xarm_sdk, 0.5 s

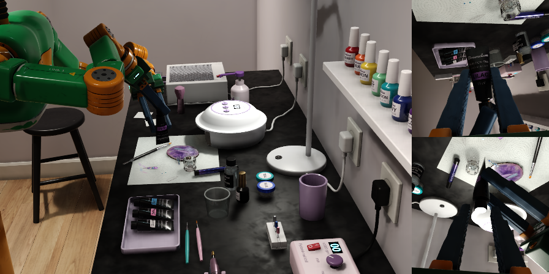R 374 52 927, 50 29 -82, -49 87 1, 29. L 369 57 878, 27 -76 -59, 96 28 8, 27. Camera 441 -1157 1391, 3 91 -41, 100 -5 -4
right.set_servo_cartesian([373.8, 52.1, 926.9, 179.1, 35.1, -151.4])
right.set_gripper_position(304)
left.set_servo_cartesian([368.7, 57.2, 877.6, 172.2, 53.6, 100.0])
left.set_gripper_position(292)

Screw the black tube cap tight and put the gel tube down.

right.set_servo_cartesian([375.5, 52.5, 927.7, 179.3, 21.6, -151.5])
left.set_servo_cartesian([368.7, 57.6, 877.9, 172.1, 53.6, 100.0])
left.set_gripper_position(228)
